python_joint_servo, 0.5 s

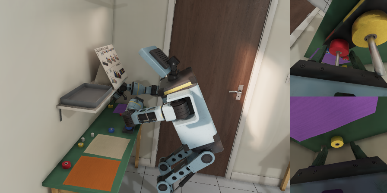R joints 76 50 -40 75 50 -68 21, 663 -472 54, 49 -7 -87, 14 99 0, 72. L joints 95 -8 -90 87 47 -66 36, 417 -234 50, 24 -47 -85, 89 47 -1, 72. Torso joints 370. Base. Camera 162 1384 804, 10 -94 -33, -99 -13 9
right.servo_j([1.335, 0.864, -0.694, 1.302, 0.876, -1.185, 0.366])
right.gripper.move(0.072)
left.servo_j([1.659, -0.148, -1.567, 1.521, 0.826, -1.145, 0.635])
left.gripper.move(0.072)
torso.move(0.370)
base.move(0.000, 0.000, 0.000)

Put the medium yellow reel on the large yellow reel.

left.servo_j([1.739, -0.145, -1.476, 1.596, 0.902, -1.256, 0.641])
